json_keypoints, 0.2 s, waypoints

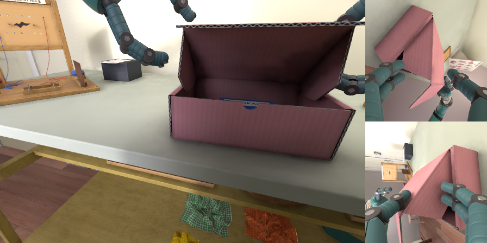R 494 -105 914, 39 83 -40, 2 -44 -90, 49, tips 0 -34 145, 12 32 146, -12 33 146. L 470 131 942, 31 -72 -62, 62 -34 71, 71, tips 0 45 145, 12 -44 147, -12 -44 146. Base. Head 17 25. Camera 183 27 935, 86 26 -43, 29 -96 0
{"right": {"points": [446.7, -203.9, 961.8, 493.0, -89.2, 944.7, 494.2, -119.9, 882.6], "thumb": [0.0, -34.1, 145.4], "index": [11.5, 32.2, 146.3], "middle": [-11.5, 32.6, 146.1]}, "left": {"points": [432.7, 218.2, 1015.7, 498.0, 115.9, 973.8, 441.0, 146.6, 909.5], "thumb": [0.0, 44.8, 145.4], "index": [11.5, -43.6, 146.7], "middle": [-11.5, -43.5, 146.3]}, "base": [0.0, 0.0, 0.000], "head": [0.296, 0.445]}

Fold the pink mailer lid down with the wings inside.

{"right": {"points": [446.8, -203.9, 961.1, 493.3, -92.5, 937.5, 494.2, -116.3, 888.9], "thumb": [0.0, -30.1, 144.4], "index": [11.5, 32.6, 146.4], "middle": [-11.5, 31.6, 146.3]}, "left": {"points": [432.4, 222.0, 1019.8, 500.3, 122.3, 975.3, 433.0, 144.8, 917.1], "thumb": [0.0, 45.2, 145.4], "middle": [-11.5, -43.9, 146.3]}, "head": [0.294, 0.445]}
